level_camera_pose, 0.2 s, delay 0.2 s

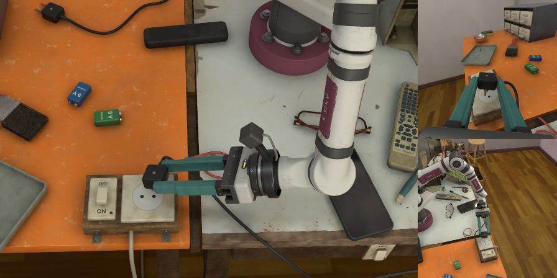R -38 771 444, -93 33 14, 22 22 95, 35. Camera 874, 3 83 55, 100 -3 0
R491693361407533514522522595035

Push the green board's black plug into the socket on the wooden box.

R487697361402518500501506600000
